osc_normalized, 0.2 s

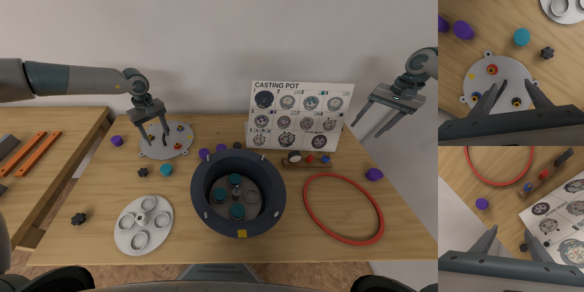R 629 -578 155, 0 0 -100, 71 70 0, 76. L 626 287 82, -1 0 -100, -71 71 1, 76. Base. Camera 142 4 603, 65 1 -76, 2 -100 0

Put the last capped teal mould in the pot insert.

[-0.017, -0.003, 0.010, 0.001, -0.005, 0.000, -0.18, -0.016, -0.003, 0.013, 0.001, -0.005, 0.000, -0.19, -0.252, -0.102, -0.003]
